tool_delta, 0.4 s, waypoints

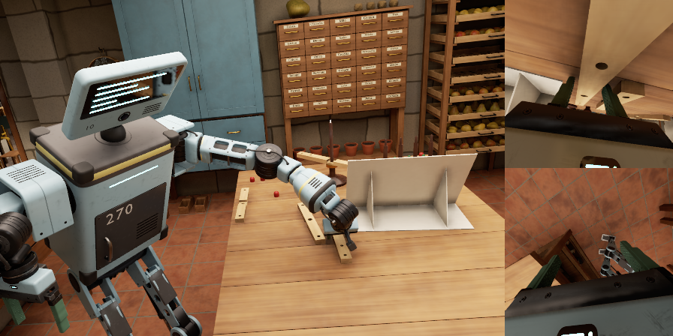R -504 540 632, 0 100 0, -95 0 30, 110. L 222 750 1188, 3 76 65, -100 2 2, 52. Base. Camera 1567, -4 36 93, 99 11 0

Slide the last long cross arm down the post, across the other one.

R500500500 L499500500500500500474
